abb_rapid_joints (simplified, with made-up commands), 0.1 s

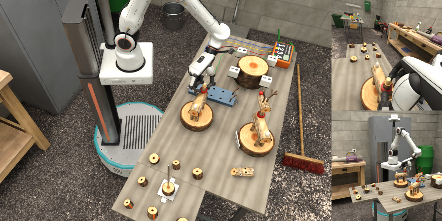R joints 8 19 117 -64 87 151, 453 -232 1012, 17 -36 -92, -91 -42 0, 18, tips 25 39 154, 24 93 156, 9 63 94, -14 59 84, -31 58 76. Torso joints 595. Base. Camera 244 -1112 2026, 1 60 -80, 100 -2 0
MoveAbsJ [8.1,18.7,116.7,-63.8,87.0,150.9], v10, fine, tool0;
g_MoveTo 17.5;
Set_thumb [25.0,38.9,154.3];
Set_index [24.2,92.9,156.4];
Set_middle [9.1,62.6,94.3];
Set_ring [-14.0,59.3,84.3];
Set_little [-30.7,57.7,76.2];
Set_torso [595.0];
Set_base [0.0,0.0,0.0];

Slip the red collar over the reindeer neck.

MoveAbsJ [8.1,19.2,116.9,-63.6,86.2,151.7], v40, fine, tool0;
g_MoveTo 2.4;
Set_thumb [24.6,42.1,153.5];
Set_index [24.4,89.8,155.2];
Set_middle [9.2,62.6,94.0];
Set_ring [-14.1,59.3,84.5];
Set_little [-30.1,57.8,76.2];
Set_base [0.1,-0.1,0.0];
